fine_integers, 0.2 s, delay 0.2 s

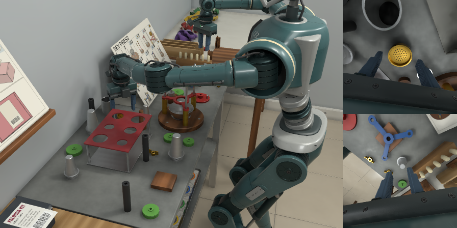R 460 -337 163, 1 0 -100, 94 -35 0, 32. L 592 175 47, 0 0 -100, -57 -82 0, 74. Base. Camera -162 1244 828, 38 -76 -53, -89 -45 1
45992,-33729,16320,25756,17953,79,3219,59221,17512,4666,29936,-9452,19,7436,0,0,0

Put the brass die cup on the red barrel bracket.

46005,-33706,16325,25756,17953,80,3219,59219,17555,2234,29944,-9449,12,7437,-5,-2,0
